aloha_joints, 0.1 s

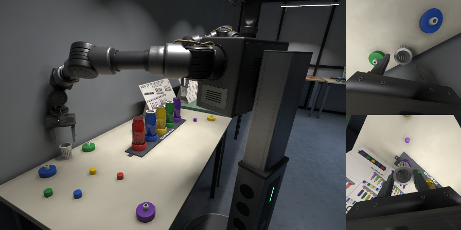R joints 112 18 -118 84 -71 23 76, 591 -192 270, -1 -1 -100, -98 21 1, 52. L joints 91 51 -125 54 -62 20 78, 544 606 99, 0 1 -100, 34 94 0, 70. Torso joints 799. Base. Camera -384 746 537, 71 -61 -34, -64 -77 4
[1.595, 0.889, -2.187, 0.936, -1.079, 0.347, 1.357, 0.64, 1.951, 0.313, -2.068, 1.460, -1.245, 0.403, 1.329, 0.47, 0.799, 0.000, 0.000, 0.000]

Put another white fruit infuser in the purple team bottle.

[1.597, 0.890, -2.187, 0.940, -1.081, 0.346, 1.358, 0.64, 1.942, 0.194, -2.055, 1.350, -1.254, 0.446, 1.345, 0.39, 0.799, 0.000, 0.000, 0.000]
